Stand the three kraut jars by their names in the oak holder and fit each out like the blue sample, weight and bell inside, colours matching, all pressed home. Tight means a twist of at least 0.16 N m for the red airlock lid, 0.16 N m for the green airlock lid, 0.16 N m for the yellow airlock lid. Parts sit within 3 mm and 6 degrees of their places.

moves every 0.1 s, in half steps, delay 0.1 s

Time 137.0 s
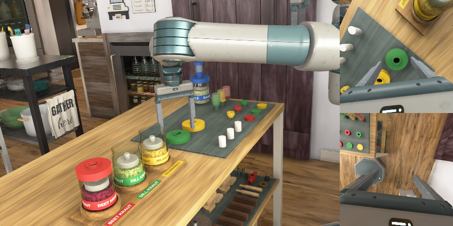C520 R644567655500600500553500585128e718539667 L498623543499600500403499475103e503530462

L499500496
hold
L499500496
hold
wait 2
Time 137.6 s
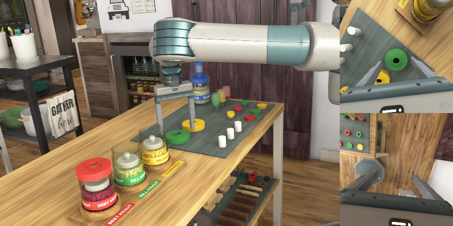C520 R644567655500600500553500585128e718539667 L497623543499600500403499475103e503530461

L501520496
L501538496
L501544496
L500532498
L500518498
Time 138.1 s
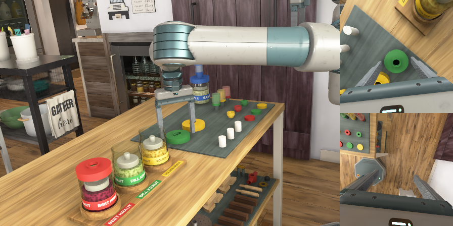C520 R644567655500600500553500585128e718539667 L497629542500600500403500475103e502534462

L500508498500500500473
hold
hold
hold
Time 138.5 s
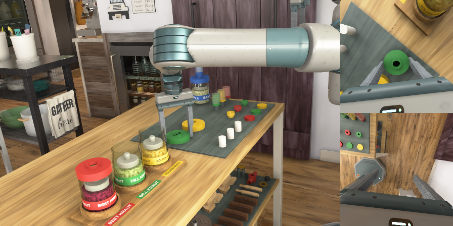C520 R644567655500600500553500585128e718539667 L497631542500600500403499475087e502535462

L501494496500496500500
L501472496500480500500
L500442498500460500500e505466495
L500404498502430500500e510444492
L501376496500406500500e515428489
